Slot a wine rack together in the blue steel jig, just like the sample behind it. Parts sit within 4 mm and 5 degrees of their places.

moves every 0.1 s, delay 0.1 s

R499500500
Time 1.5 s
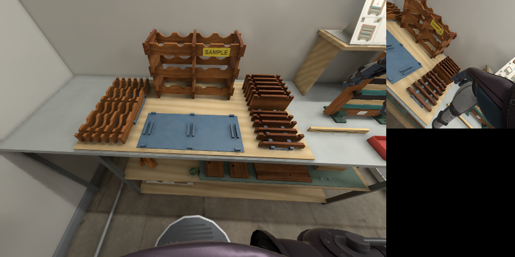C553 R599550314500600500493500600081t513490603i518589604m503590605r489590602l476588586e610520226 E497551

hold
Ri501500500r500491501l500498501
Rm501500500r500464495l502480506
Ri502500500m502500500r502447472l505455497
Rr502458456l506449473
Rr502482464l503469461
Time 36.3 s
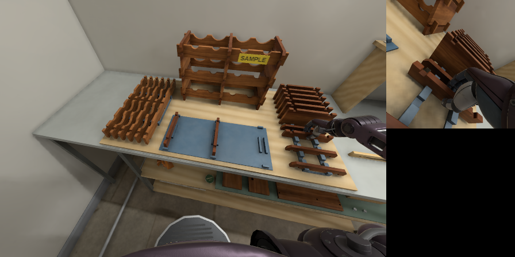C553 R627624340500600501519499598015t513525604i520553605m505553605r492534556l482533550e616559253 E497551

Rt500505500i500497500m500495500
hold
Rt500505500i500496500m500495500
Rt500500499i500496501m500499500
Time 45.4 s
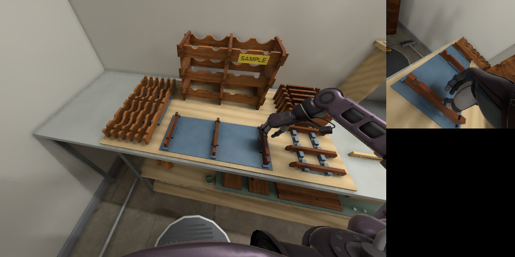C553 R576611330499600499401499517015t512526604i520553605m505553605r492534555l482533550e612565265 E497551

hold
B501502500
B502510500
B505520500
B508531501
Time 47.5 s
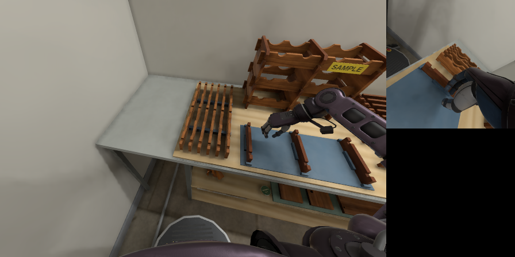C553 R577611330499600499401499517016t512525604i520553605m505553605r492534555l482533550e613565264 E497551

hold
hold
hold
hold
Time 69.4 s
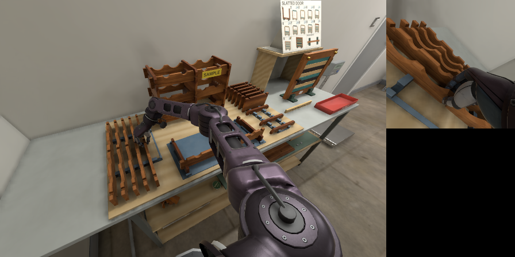C544 R443624358500600500411500455009t512529605i520550605m505550606r492534555l482533550e516569333 E458542

Rt503524489i498489495m499488494r500500497
Rt503523490i498488495l501500498
Rr500500498l501501498
Rr500500498
Rr500500498l500500498
R500497499
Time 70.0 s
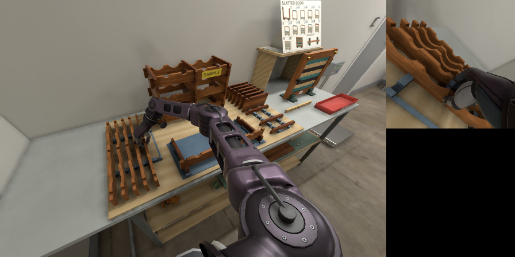C544 R443624358500600500411500455007t513530604i520550605m505550605r492534551l483534546e516569333 E458542

R500490499r500500498l500500498
R500480499
R500467498e505480503
R500457496r500501498l500501499
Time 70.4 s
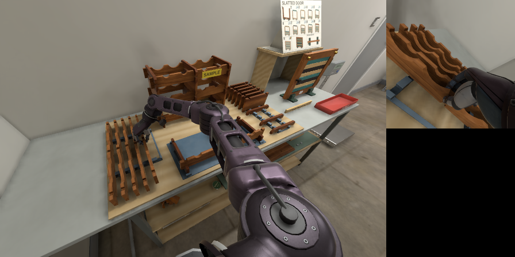C544 R443619358500600500411500455007t513530604i520550605m505550605r492534549l482533544e517568334 E458542

R501453484500503500500
R502455470500506500500
R506460458501511500500
R509466453501515500500
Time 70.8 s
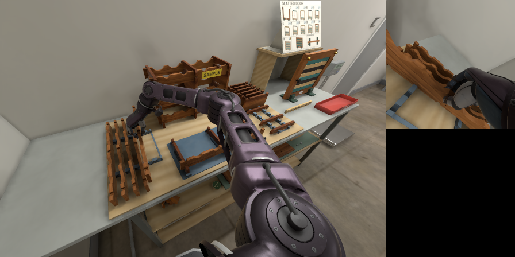C544 R444601351500600500408500460007t513530604i520550605m505550605r492535547l482534543e523558335 E458542

R514473453500518500500r499501499l500501499
R519478459500520499500e534481496
R527482467500520499500e535484494
R534485475500520500500e540488491
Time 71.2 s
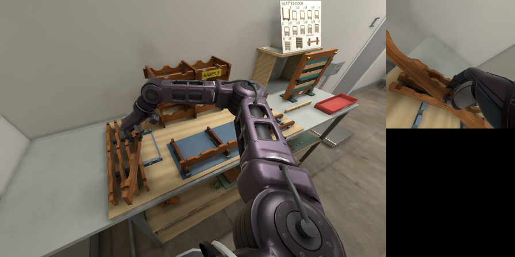C544 R450591334501600502401501485007t513530604i520550605m505550605r491536547l482535543e537551335 E458542

R540491487500520500500
R544495499500521499500
R543498510500521499500
R541501517500520499500
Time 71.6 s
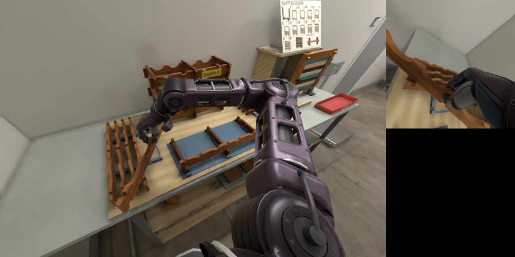C544 R467588330501600502401501514007t513530604i520550605m505550605r491536547l482535543e554547331 E458542

R539504523501520499500
R538505526501520499500
R536505528501520499500
R534506530501521499500
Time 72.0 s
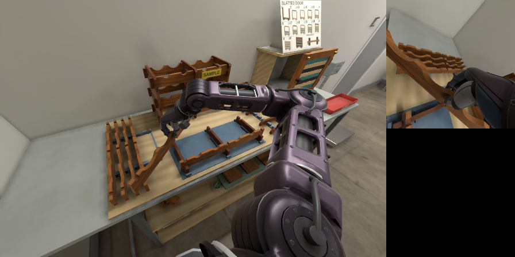C544 R483589340502600502409501541007t513530604i520550605m505550605r491536547l482535543e568551324 E458542

R533507531501521499500
R531507531501520499500
R530507532501520499500
R530508533501520499500
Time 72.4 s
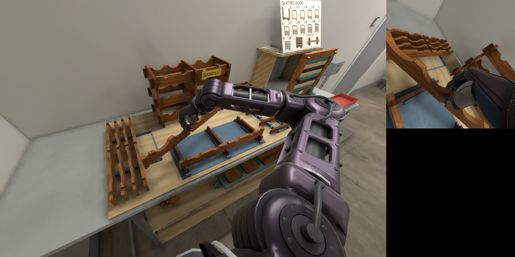C544 R496592353504600502424501565007t513530604i520550605m505550605r491536547l482535543e576553318 E458542

R530508535501520499500
R529509536501519499500
R529509537501517499500
R527509535501513499500
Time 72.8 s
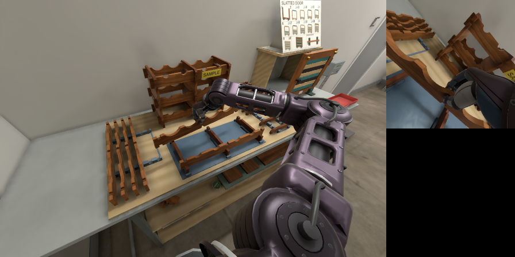C544 R509596368505600502445501584007t513530604i520550605m505549605r491536547l482535543e579555316 E458542

R523508530501508499500
R518507524501504499500
R512506518501502499500
R507504511501501500500
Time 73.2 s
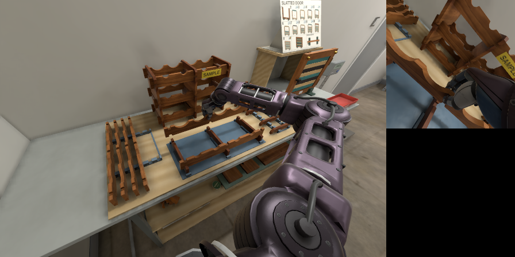C544 R518600380506600502454501589007t513530604i520550605m505549605r491536547l482535543e579555316 E458542

R503502505t502522490m500488494r500501500
R501501502
hold
R499499499
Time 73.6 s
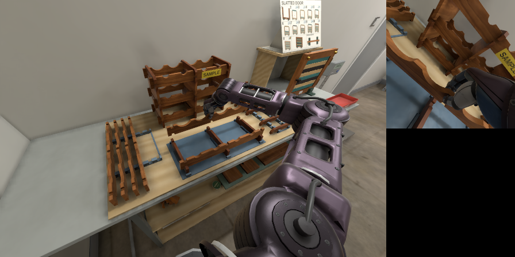C544 R519601383506600502455501589007t513530604i520550605m506550605r491536547l482535543e578555317 E458542

hold
hold
hold
Rl501499503
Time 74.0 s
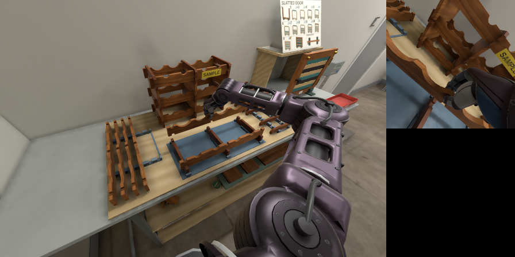C544 R519601383506600502455501589007t513530604i520550605m506550605r491536547l482535543e578555317 E458542

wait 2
Rl501499502
hold
Rl501498502
hold
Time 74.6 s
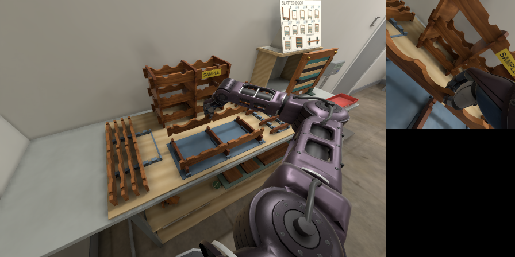C544 R519601383506600502455501589007t513530604i520550605m506550605r491536547l482533546e578555317 E458542

hold
hold
R499508499
R499517498501500500500
R499523498
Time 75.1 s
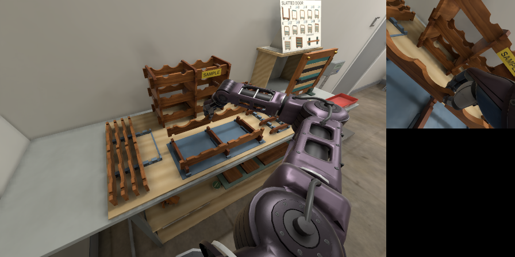C544 R519603383506600502455501589007t513530604i520550605m506550605r491536547l483532547e578555317 E458542

R499523498501500501500
R499520499
R499515499
R499512499
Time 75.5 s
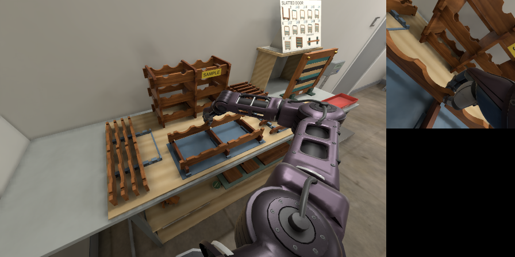C544 R519612382505600503455500589007t513530604i520550605m506550605r491536547l483532547e578556317 E458542

R499509499
R500507499
R500507499
R499507499
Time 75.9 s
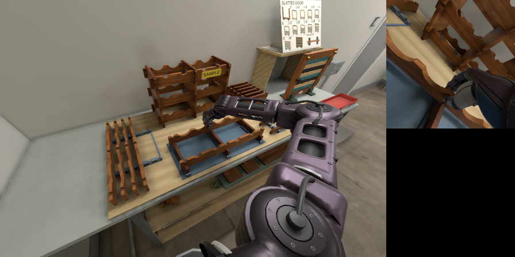C544 R519616382505600503455500589007t513530604i520550605m506550605r491536547l483532547e577557317 E458542

R499507499
R500504499
R500501499
hold
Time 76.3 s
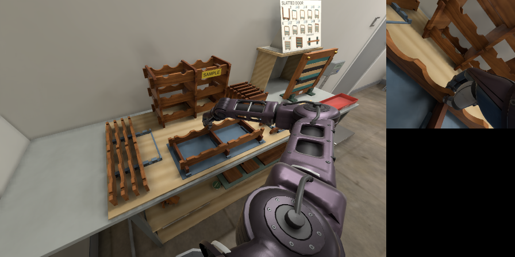C544 R519619382505600503455499589007t513530604i520550605m506550605r491536547l483532547e577557318 E458542

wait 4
Rt497490500i500505500m501505500l501498502
Rt498491499m501505499
Rt498491499
R499500499t499494500i500505500m500505500l501499502
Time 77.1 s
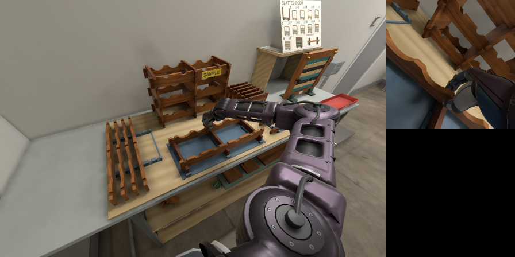C544 R519619382505600503455499589017t511524604i520553605m506553605r491537547l483530549e577557318 E458542

Rt499500501i499502501m498502501l501499502
Rt499502501
Ri498499500m498499500
Rt500502500
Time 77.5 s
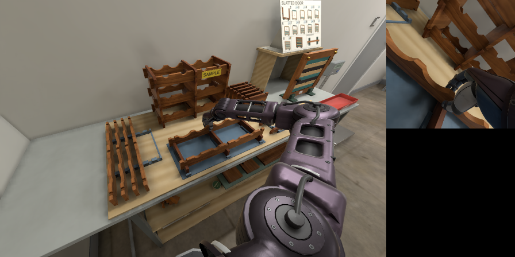C544 R519619382505600503455499589021t510522604i519556606m504556605r491537547l484529551e577557318 E458542

Rm499500500
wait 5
R499500500
hold
hold
hold
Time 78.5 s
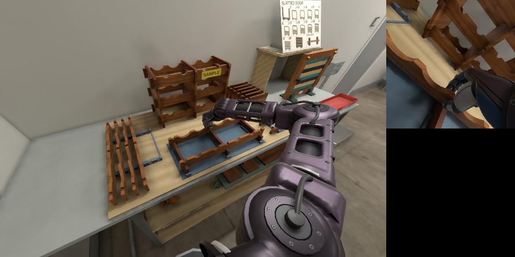C544 R519619383505600503455499589020t510523604i518555605m504556605r491537547l484529551e577557318 E458542

R499492499t503502500i502500500m502499500r500497509l499504499
R499484499t503509498i502496499m502496499r500497507l499503499
R500474499t502504499i501499499m501498499r500498507l499503499
R500467499t502510497i500495499m500495498r500500501l500501499
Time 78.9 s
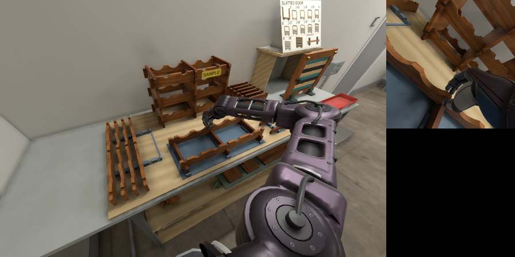C544 R519615383505600503455499589013t512528603i520553605m505554605r491534554l482532550e577557318 E458542

R499458499t502514495i499493498m500493497r500500498l501500498
R499451499t502512496i499494499m500494498l501500498
R499447499t499490503i501504501m500504502r500500502l500500501
R499447499i501506502r500500502
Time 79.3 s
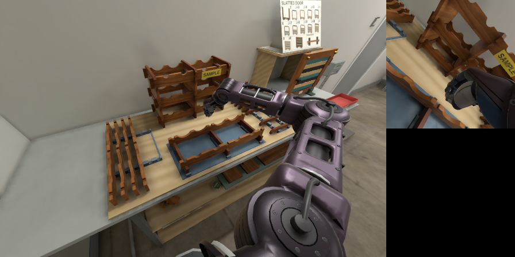C544 R519598383505600503455499589000t514539600i519548604m505547602r492533553l483533548e579555317 E458542

R499446499
R499449499r500500501
R499461499
R499473499
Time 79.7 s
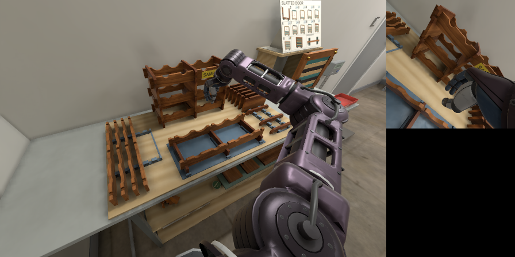C544 R519577383505600503455499589015t512526604i520554605m505553605r492533555l482533550e577553318 E458542

R499480499
R499481500
R499482500
R498480499e496489501
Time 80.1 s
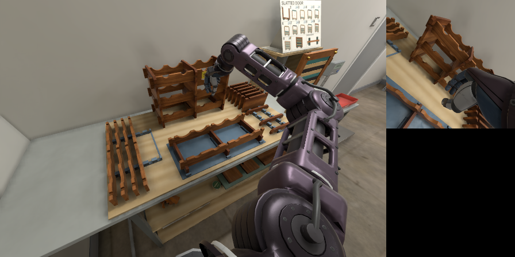C544 R519568383505600503455499589016t513525604i520554605m505553605r492533556l482533550e574551320 E458542

R499477499e498482499
R500474499e499472496
R500473499e498472496
R501470499e497472496
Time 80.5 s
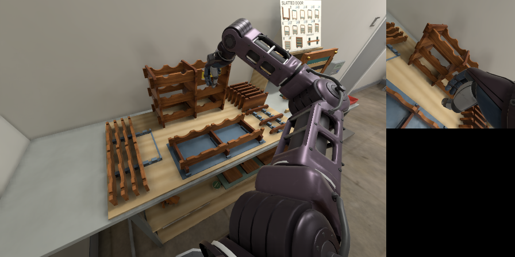C544 R519560383505600503455500589016t513525604i520554605m505553605r492533556l482533550e573544320 E458542

R501469499e495475497
R500474499e495477496
R499484499e497486497
hold
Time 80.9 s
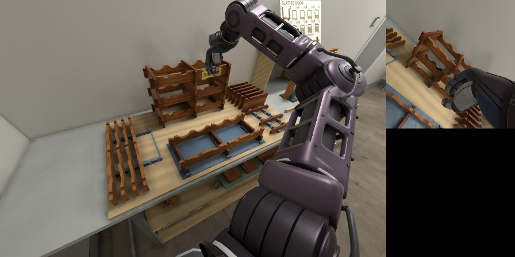C544 R519548383505600503455499589016t513525604i520554605m505553605r492533556l482533550e571533318 E458542

hold
hold
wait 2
B500499501
B498495502
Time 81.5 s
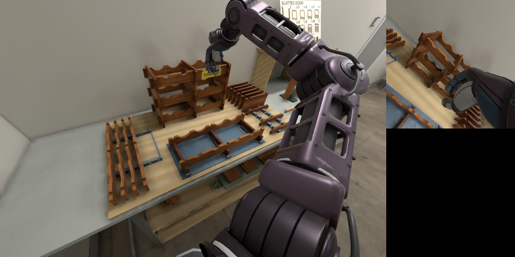C544 R519548383505600503455499589016t513525604i520554605m505553605r492533556l482533550e571532318 E458542

B496489505
B494482509
B492475513
B489469516
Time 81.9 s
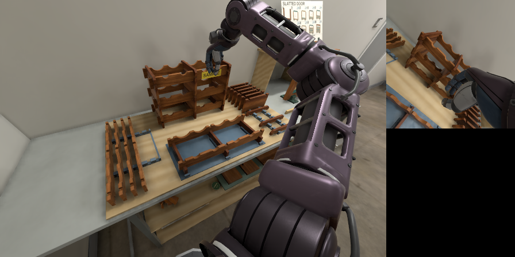C544 R519548383505600503455499589016t513525604i520554605m505553605r492533556l482533550e572532318 E458542

B487464518
B486458521
B485453523
B483449525
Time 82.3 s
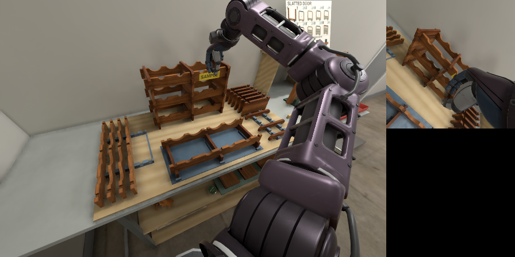C544 R519548383505600503455499589016t513525604i520554605m505553605r492533556l482533550e572532319 E458542

B481444527
B481442529
B481439530
B480438531
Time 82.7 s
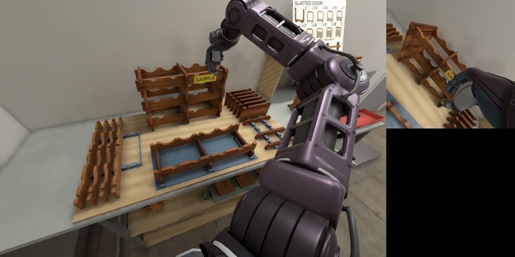C544 R519548383505600503455499589016t513525604i520554605m505553605r492533556l482533550e571532318 E458542

B479436532
B479437532
B480438531
B480439530
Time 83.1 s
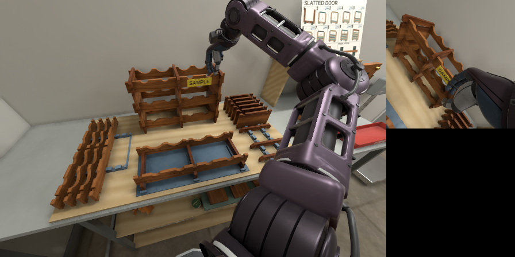C544 R519548383505600503455499589016t513525604i520554605m505553605r492533556l482533550e571532318 E458542

B481440529
B482444528
B483446527
B483451525
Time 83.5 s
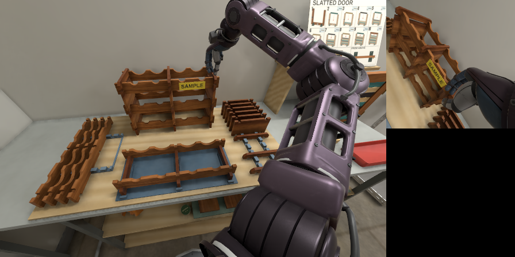C544 R519548383505600503455499589016t513525604i520554605m505553605r492533556l482533550e571532318 E458542

B485456522
B487461519
B489467516
B491473513
